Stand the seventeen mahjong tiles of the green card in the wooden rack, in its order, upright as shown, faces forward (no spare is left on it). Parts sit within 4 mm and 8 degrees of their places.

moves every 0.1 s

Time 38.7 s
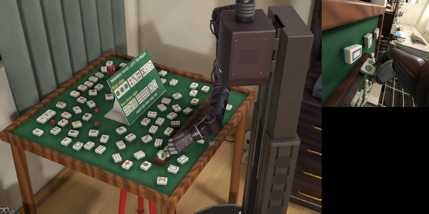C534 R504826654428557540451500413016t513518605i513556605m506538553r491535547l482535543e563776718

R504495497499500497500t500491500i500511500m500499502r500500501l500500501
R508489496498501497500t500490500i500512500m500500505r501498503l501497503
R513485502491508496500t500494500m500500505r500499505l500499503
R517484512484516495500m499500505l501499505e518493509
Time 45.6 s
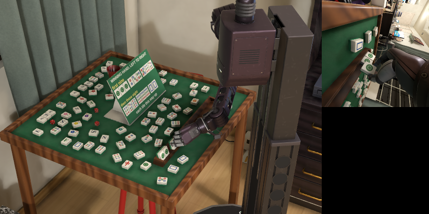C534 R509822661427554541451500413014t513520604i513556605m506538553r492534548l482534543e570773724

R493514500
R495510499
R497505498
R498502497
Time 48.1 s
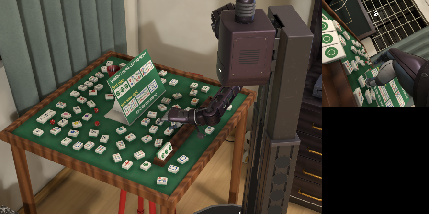C534 R501818685445574539418442495032t512509604i513570605m505537562r492534555l482532550e581772720

R489499530475527509500e517503475
R489500530475527509500e511503477
R489500530475527509500
R489500531476528509500
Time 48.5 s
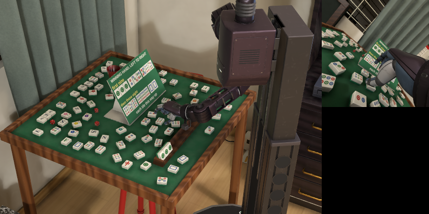C534 R497818697449580532432440542032t512509604i513570605m505537562r492534555l482532550e585773711

R489501530476527509500
R489502530475528509500
R490502530475528509500
R490502530476527509500
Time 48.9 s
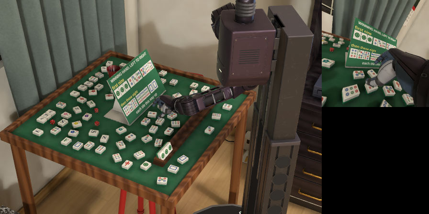C534 R492819712449584521470460587032t512509604i513570605m505537562r492534555l482532550e583775705

R490503528478525509500e487507493
R491505526479523508500
R493505522482520506500
R494505518486516505500
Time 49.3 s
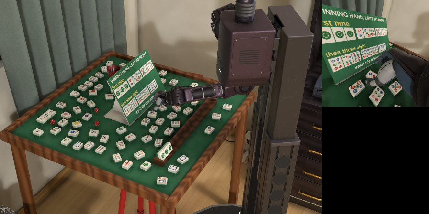C534 R488821723445583512506489599032t512509604i513570605m505537562r492534555l482532550e577778702

R496506512490511503500e490502501
R497506507494507502500e493500506
R498504503497504501500e495500505
hold
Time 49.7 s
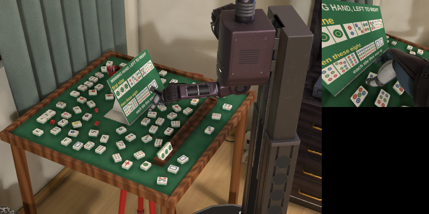C534 R486823727444582510518500598032t512509604i513570605m505537562r492534555l482532550e574778703

R500500499
hold
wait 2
R500509500t500505500i499495500
R500518500
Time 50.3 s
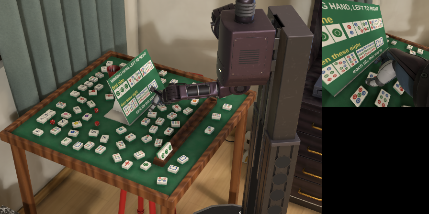C534 R487825727444582510518500598030t512510604i513569605m505537562r492534555l482532550e574779703

R500522499t500505500i500495500
R500520498t500504500i500495500
R499515498t500504500i500494500
R499510499t500504500i500495500
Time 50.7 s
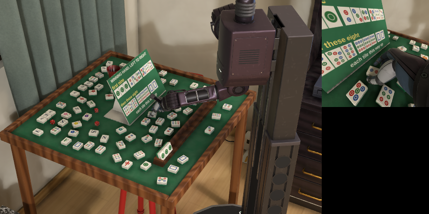C534 R486833727444582510518500598021t513515604i513562606m505536562r492534555l482532550e572779702

R500506500t500504500i500494500
Rt500504500i500494500
Rt500504500i500494500
Rt500502500i500498500
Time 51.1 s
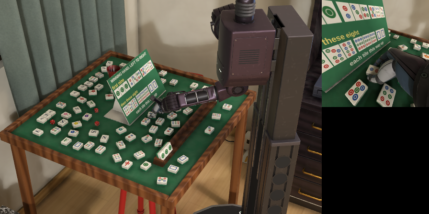C534 R486834727444582510518500598015t513519605i513557606m505536562r492534555l482532550e571779702

Rt501506499i501493498m500500499
R500498499t501513497i502486496m501500497r500500498l500501498
R500488499t502519495i503482494l501500498
R500477498501499500500t501518495m500500497r500500497l501500498e507498506
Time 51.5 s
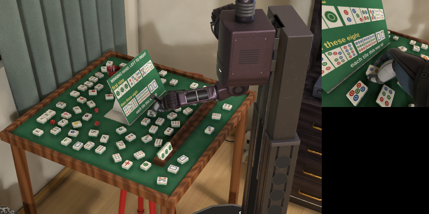C534 R487831727444582510518500598013t513520604i514555605m506537560r492534554l483533548e572779702

R503470492504491497500t501519495i502482494m500500497l501500498
R506468485507482493500r500500498l500500498
R509474479511474490500t502519495m500500497r500500498l500500498
R510481474514469488500e521489515
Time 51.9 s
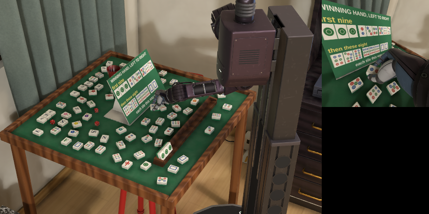C534 R490819720451587505488487598013t512520605i512555605m506537556r492534551l483533546e579776708

R510486472516467488500m500500498r500500498l500500498e519489515
R510489472517467489500m500500498r499500498l500501498
R511492472517467489500
R511494472518467489500
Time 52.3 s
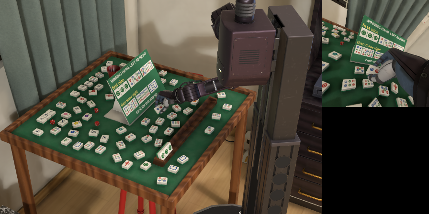C534 R495815708464593507441471575013t512520605i512555605m506537554r491533549l482534544e585772716

R511496472519467490500m500501499r500501499l500501499
R510497472519468491500e497490525
R511498471520468492500e493491523
R511499471520469492500e492493519
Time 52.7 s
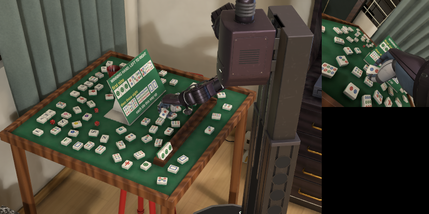C534 R500814697469593519411465529013t512520605i512555605m506538553r492534548l482535543e585767725

R512500471521468493500r500501499l500501500e492495516
R512501471521468494500e491496514
R512502471521468495500e489497512
R513504471521468496500e488498510
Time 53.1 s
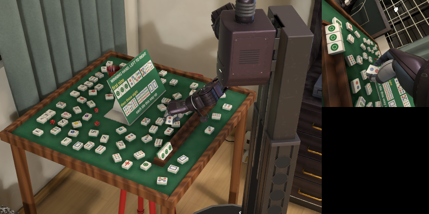C534 R506814685464587533408471475013t513520605i512555605m506538553r492535547l482535543e581766731

R513505471521468497500e488500507
R513507471521468498500e487501505
R513508472520469500500e487502504
R512510474519471500500e487503502
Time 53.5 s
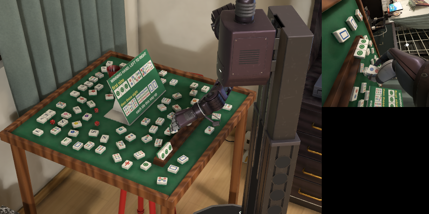C534 R511817673448576538430488430013t513520605i512555605m506538553r492535547l482535543e576766733

R511512478516476500500e489503500
R508514483512481501500
R505514488507487501500
R503512493504492500500
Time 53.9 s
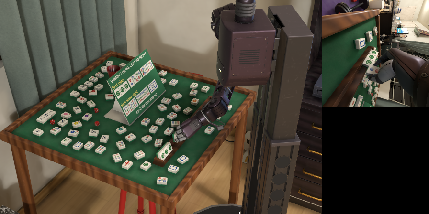C534 R514822667438570536450499414013t513521605i512555605m506538553r492535547l482535543e572768732

R501507496
hold
hold
hold
hold
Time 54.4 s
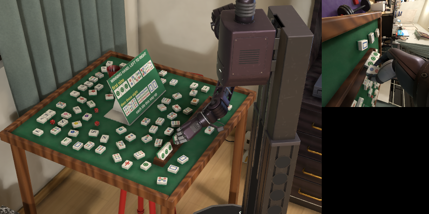C534 R514823667437569535451500413013t513520605i512555605m506538553r492535547l482535543e572768732

R496507499
R494514499
R494513499
R496509498
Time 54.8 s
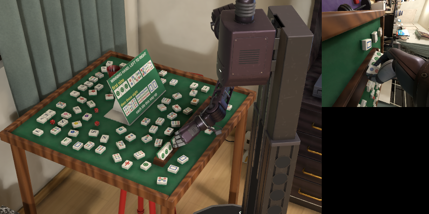C534 R512828667437570535451500413013t513520605i512555605m506538553r492535547l482535543e571769730

R497505498
R498503498
hold
R499500498
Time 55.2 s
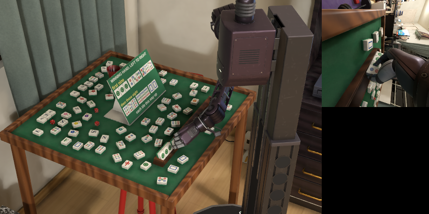C534 R512829666437570535451500413013t513520605i512555605m506538553r492535547l482535543e570770729

hold
hold
R500500499500500499500t501514496i502486496r500501500
R500500499499500497500t500505499i501495499
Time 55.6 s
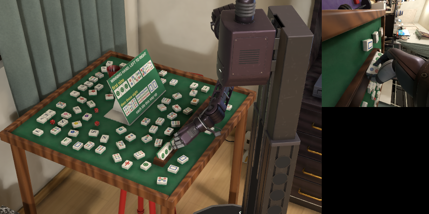C534 R512829666438570535451500413014t513520605i512556605m506538553r492536547l482535543e570770729

R499500500498500497500t500499500i500501500r500499500
R500498499498500497500t500497500i500503500r500499500
R504493497499500497500t500495500i500505500
R507489496498499496500t500487499i500514499m500499504r500500503l500498502
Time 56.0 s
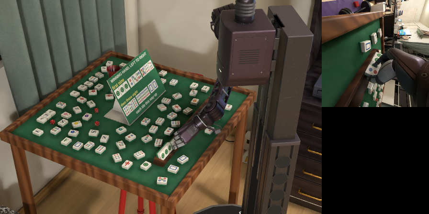C534 R513827665441574533451500413020t512516605i512560606m506538553r492535548l482535543e570770730

R508485501495497490500t500491500i500511500m500499506r500499503l500499502
R508482508491494483500t500495500m500499506r500499506l500499503
R509484514485492476500m500500505
R511489516481493473500l501498503
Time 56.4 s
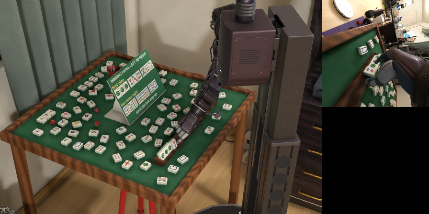C534 R518821669462591515459498409032t512509605i512570606m506536561r492534554l482534546e563762742

R512492518478495472500m500500502r500500502l501499503
R513494519475498472500l501499502
R513496520474503473500l500500502
R513497520473508475500m500500501
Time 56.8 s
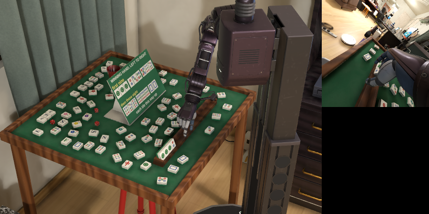C534 R525819676500598480456482412032t512509605i512570606m506536562r492534555l482533549e551745757

R514498520473513477500
R515500521474516479500
R517501520477520481500
R518501519479524483500
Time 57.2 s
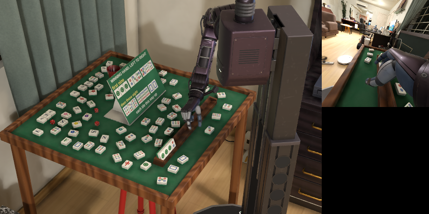C534 R532818684517581444428472437032t512509605i512570606m506536563r492534555l482533550e553738761

R519501518482528485500
R519501517486530486500
R519502516491533487500
R518503515495534488500
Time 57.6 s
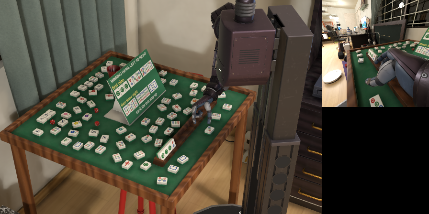C534 R539818691501567426404481481032t512509605i512570606m506536563r492534555l482533550e566738760

R519503515499535489500
R518502514503534489500
R517503512507532490500e538494489
R515503509509529490500e526498490
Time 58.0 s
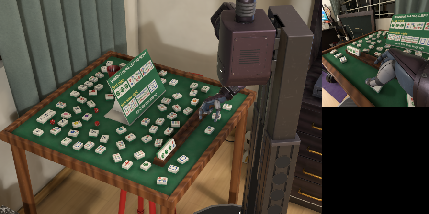C534 R546820698477572435404495528032t512509605i512570606m506536563r492534555l482533550e583736756

R512504506509524491500e514501493
R509505505508519492500e506504495
R506506503506513495500e503506496
R503506501504508497500e502506496
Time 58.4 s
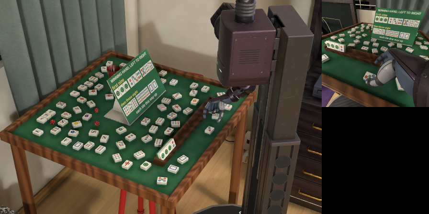C534 R550822701470581449414500551032t512509605i512570606m506536563r492534555l482533550e587737754

R501503500502504498500e499503499
R499501499
hold
hold
hold
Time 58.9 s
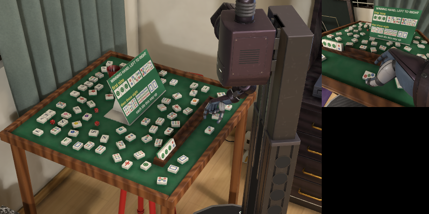C534 R550823701470582451415500553032t512509605i512570606m506536563r492534555l482533550e587738753

R499509499t500505500i500496500
R499518499
R499522499t500505500i500495500
R499520499t500504500i500495500
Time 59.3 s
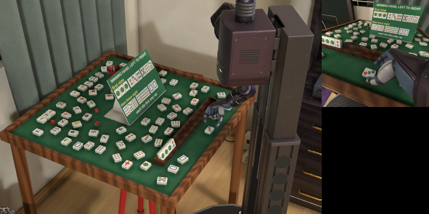C534 R550829701469582451415500553026t513513605i512566606m506536563r492534555l482533550e588742751

R499515499t500504500i500494500
R499510500t500504500i500494500
R500506500t500504500i500494500
Rt500504500i500494500
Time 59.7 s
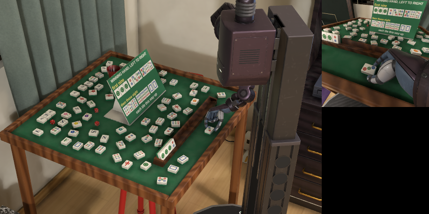C534 R550834702470582451415500553017t513518605i512559606m506536563r492534555l482533550e588745748

Rt500505500i500494500
Rt500501500i500498500
R499500499t500507499i501492498m500500499
R499498499t501514496i502485495m500500497r500500498l500500498
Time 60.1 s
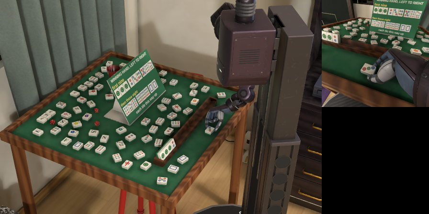C534 R550834701470582451415500553014t513519605i512556606m506536562r492534555l482533550e588745748

R499488499t501519494i503481493l501500498e496493507
R498477498501499500500i503483494m500500497r500500497
R494469494506494501500t502520495i503482494m500500497l501501498
R489465489512488503500t502519495r500500498l500500498
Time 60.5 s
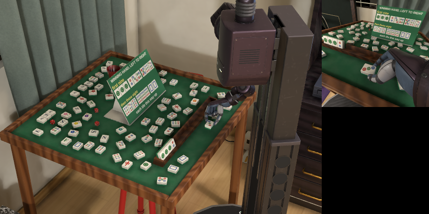C534 R549826701471583453413498550013t512520604i513555605m506536559r492534552l483533547e587740752

R483469484519481505500m500500497r500500498l500500498
R478477481523476506500
R477484480525474507500m500500497r500500498l500500498
R477488479526473507500
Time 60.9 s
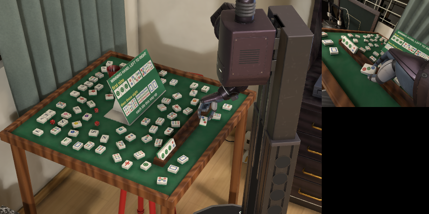C534 R540815693476594476403478510013t512520604i512555605m506537555r492533550l482533545e583739755

R478492479526473507500
R478495479525473506500m500501499r500501498l500501499
R478497479525473506500
R478499479526473507500
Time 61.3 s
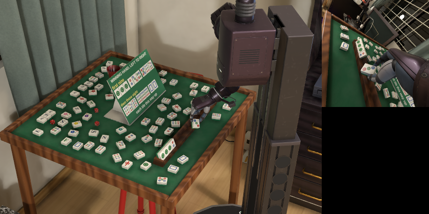C534 R531813685471596501411473463014t513520604i512555605m506537553r492534548l482534544e578745753

R478501479526474507500
R478503479526474506500m500500499r499501499l500501499
R480505481524475506500
R482507483522477506500
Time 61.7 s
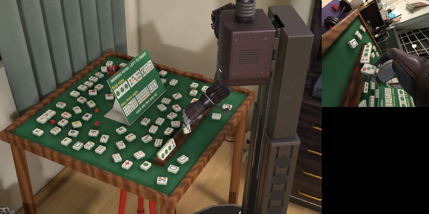C534 R522815678457588522434486427014t513520604i512555605m506537553r491535547l482535543e571755748

R485509486519481505500
R487510489515484503500
R491511492510489502500
R495510495506494501500
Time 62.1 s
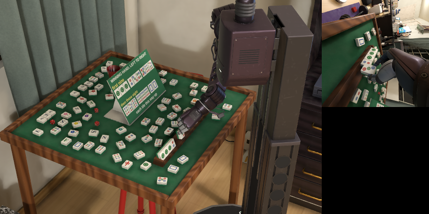C534 R517819674448580529450499413014t513520604i512555605m506537553r491535547l482535543e564760744

R498507497
R500503499501499500500
hold
hold
hold
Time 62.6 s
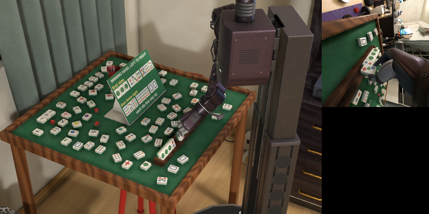C534 R517820674447580529452500412014t513520604i512555605m506537553r491535547l482535543e563761743

R496507499
R494513499
R494513498
R496510498
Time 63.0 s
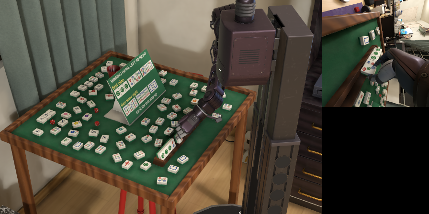C534 R515824674447580529452500412014t513520604i512555605m506537553r491535547l482535543e563762742

R497506498
R498502498
hold
hold
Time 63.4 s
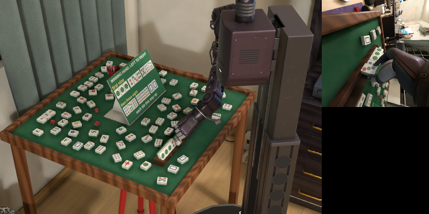C534 R514826673447580529452500412014t513520604i512555605m506537553r491535547l482535543e562763741

R499500499
hold
Rt501515497i502486496r500501500
R500500499499500499500t501505499i501495499
R500500499498500498500t500499500i500501500r500499500
R499499499498500497500t500497500i500503500r500499500
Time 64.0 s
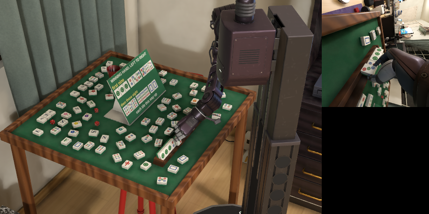C534 R514826673449581528452500413016t512519605i512557606m506537553r491535547l482535543e562763741

R500498499499500497500t500495500i500505500
R503493497499500497500t500487499i500514499m500499504r500500503l500499503
R508488498498500498500t500491500i500511500m500498506r500499503
R515486511497503502500t500495500m500499506r500499506l500499505
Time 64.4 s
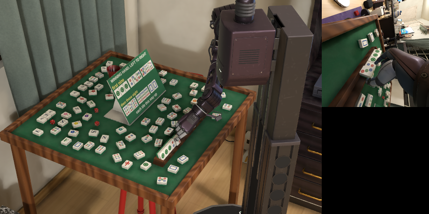C534 R516822673452584526451499413031t512508604i512569605m506536557r492534550l482534545e561762743

R522487527495505506500m499500505l500499503
R528490538492504507500t500501500m499501504r500499503l500500501
R532493542489502507500r500500502l501500501
R532497543487499505500
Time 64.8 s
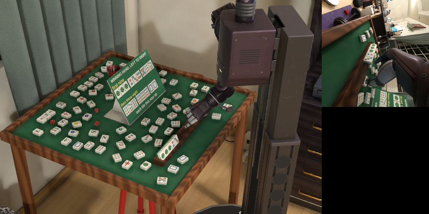C534 R526818687446582520447485416032t512509604i512570606m505536562r492533554l482533547e569748754

R532498543487496502500
R532499544487494498500r500500501l500500501
R533499545487492494500l500500501
R533499548487490488500l500500501
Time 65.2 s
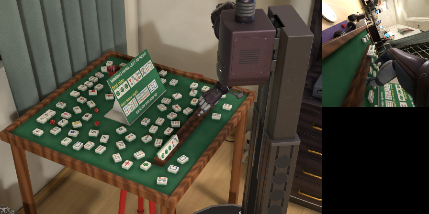C534 R542818708449586496455469416032t512509604i512570606m505537562r492533555l482533549e565732763

R534500549489489482500
R532501549492489476500
R531502548495490472500
R529504545499493470500
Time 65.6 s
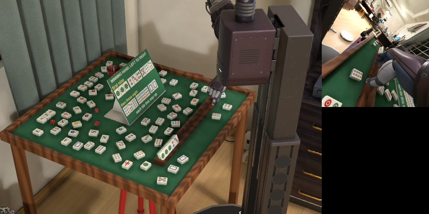C534 R557819729483597481458476412032t512509604i512570606m505537562r492533555l482533549e556719767

R526505539502496470500
R522506532504498474500
R516506523505499479500
R510507515505499486500
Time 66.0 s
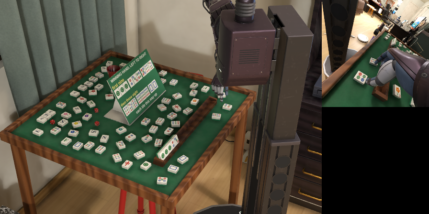C534 R567821742518597487456496410032t512509604i512570606m505537562r492533555l482533549e553716768

R505506508503500491500
R502504503
hold
hold
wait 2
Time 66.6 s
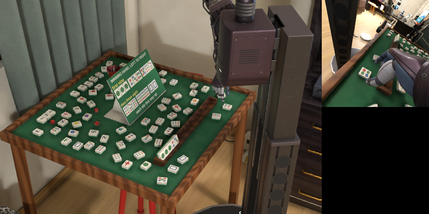C534 R568823743523597488456499410032t512509604i512570606m505537562r492533555l482533549e553717767

R499509498t500505500i500496500
R499518499
R499522499t500505500i500495500
R499520499t500504500i500495500
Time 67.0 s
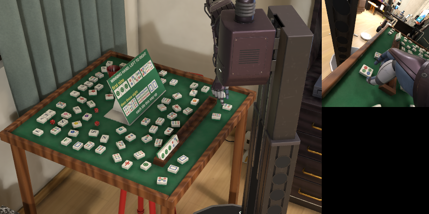C534 R568829743523597488456499410025t512513604i512566606m505537562r492533555l482533549e555723766

R499516498t500504500i500494500
R499510499t500504500i500494500
R500505499t500504500i500494500
Rt500504500i500493500
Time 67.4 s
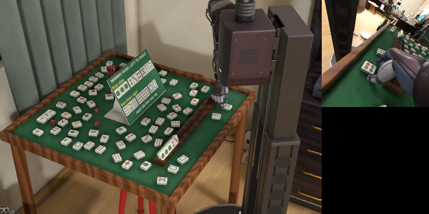C534 R568834743523597488456499410017t513518605i513559606m505537562r492533555l482533549e557728765

Rt500504500i500493500
Rt500501500i500497499
Rt500507498i501492497r500500499
R499498500t501515496i502486495m500500497r500500498l500500498
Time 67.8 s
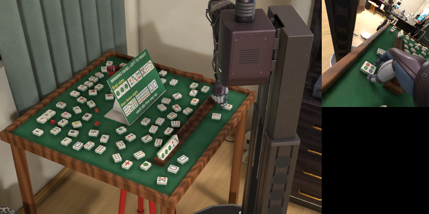C534 R568834743523597488456499410015t513519605i513556605m505537562r492533555l482533549e557728765

R499488499t502519494i503482494r500500497
R499477497500500501500i503483495l501500498
R494469491497499507500t502518495m500500497r500500498l501501498
R488467483493499515500i502482494r500500498
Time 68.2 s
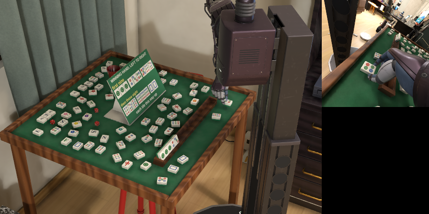C534 R567826742519597487457496410013t513521604i514556606m505537558r492533552l482534547e555720767

R481471472490500525500m500500497r500500498l500500498
R476478463490501533500
R473485458494504536500m500500498r500500498l500500498
R471490456499507536500
